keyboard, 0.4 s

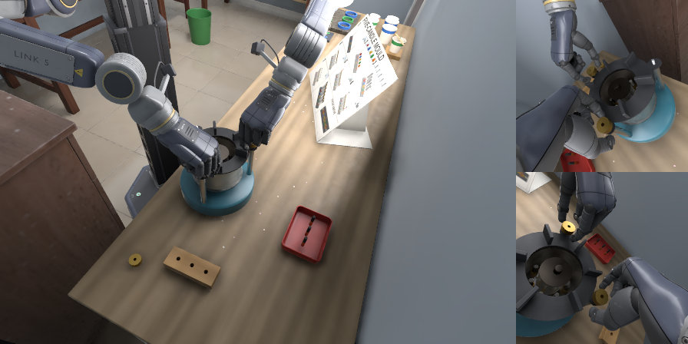R -78 480 390, -1 100 0, 98 1 -21, 20, tips 15 23 124, 15 71 125, 6 44 72, -10 40 65, -22 40 58. L 35 479 488, 0 100 1, 67 -1 74, 19, tips 15 -23 124, 15 -71 126, 6 -43 72, -10 -40 63, -21 -40 58. Base. Camera 649, 8 77 63, 100 -10 0

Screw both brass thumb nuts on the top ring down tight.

R> q26 x1 middle 0 0 3 little 1 0 1 L> a1 q26 ring 0 0 1
